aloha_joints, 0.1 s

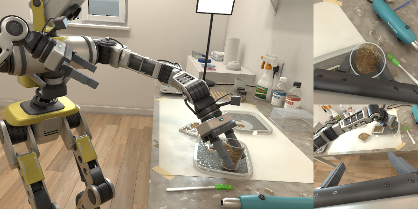R joints 61 36 -32 136 -101 79 29, 354 -20 217, 35 78 -52, 87 -48 -13, 110. L joints 75 30 -72 69 -135 59 43, 700 200 35, 71 0 -71, 0 -100 0, 52. Torso joints 256. Camera 948 -367 381, -66 67 -34, 70 71 6
[1.303, 0.520, -1.249, 1.199, -2.360, 1.038, 0.753, 0.47, 1.072, 0.627, -0.565, 2.382, -1.764, 1.386, 0.511, 1.00, 0.256]

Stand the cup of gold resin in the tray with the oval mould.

[1.307, 0.520, -1.247, 1.200, -2.357, 1.042, 0.751, 0.46, 1.072, 0.627, -0.565, 2.382, -1.764, 1.386, 0.511, 1.00, 0.256]
